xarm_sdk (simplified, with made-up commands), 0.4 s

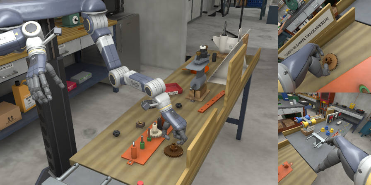R 443 -221 325, 40 24 -88, 64 -77 8, 96, tips 15 -12 123, 21 106 124, 4 106 125, -13 107 122, -28 104 102. L 674 139 45, 1 -8 -100, -98 -18 0, 19, tips 17 -23 106, 17 -71 108, 7 -43 75, -10 -40 66, -22 -39 60. Base. Camera 1270 -583 735, -66 60 -44, 68 73 -2
right.set_servo_cartesian([442.6, -220.6, 324.5, 174.6, -27.3, 42.3])
right.set_gripper_position(850)
right.move_thumb(15.0, -12.1, 123.1)
right.move_index(21.1, 105.7, 124.2)
right.move_middle(4.0, 106.3, 125.3)
right.move_ring(-12.5, 106.7, 121.6)
right.move_little(-28.1, 104.4, 102.2)
left.set_servo_cartesian([674.5, 138.5, 45.2, 179.9, -4.9, -79.9])
left.set_gripper_position(172)
left.move_thumb(16.7, -22.8, 106.3)
left.move_index(16.8, -71.2, 107.6)
left.move_middle(6.5, -43.2, 74.6)
left.move_ring(-10.2, -40.3, 65.9)
left.move_little(-21.6, -39.1, 60.1)
base.move(0.0, 0.0, 0.0)

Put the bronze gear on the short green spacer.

right.set_servo_cartesian([442.8, -220.5, 324.4, 174.6, -27.3, 42.3])
right.move_thumb(14.9, -12.0, 123.1)
right.move_index(21.1, 105.6, 124.3)
right.move_ring(-12.6, 106.7, 121.6)
left.set_servo_cartesian([677.6, 139.3, 22.1, 179.9, -4.9, -79.9])
left.move_thumb(16.8, -22.0, 106.0)
left.move_index(16.7, -70.6, 107.3)
left.move_middle(6.5, -43.7, 74.3)
left.move_ring(-9.7, -40.5, 65.5)
left.move_little(-20.9, -39.3, 59.7)
base.move(-0.1, -0.1, 0.0)
